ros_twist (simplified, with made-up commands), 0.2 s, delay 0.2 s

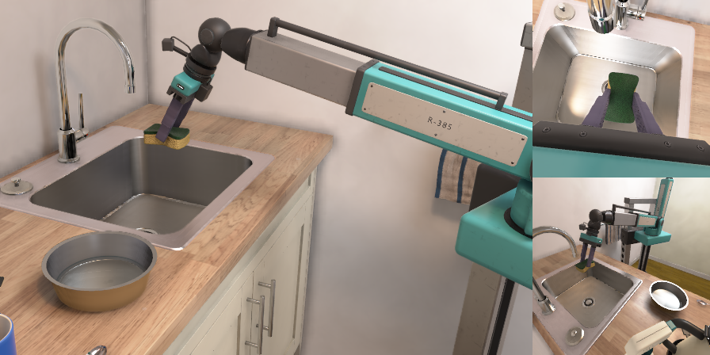R 369 -780 280, 22 -39 -90, -87 -49 0, 45. Camera 1121 375 787, -62 -67 -41, -74 67 5

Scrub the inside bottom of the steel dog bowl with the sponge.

twist: {linear: {x: 0.177, y: 0.172, z: 0.003}, angular: {x: -0.03, y: 0.02, z: 0.22}}
gripper: {position: 0.044}
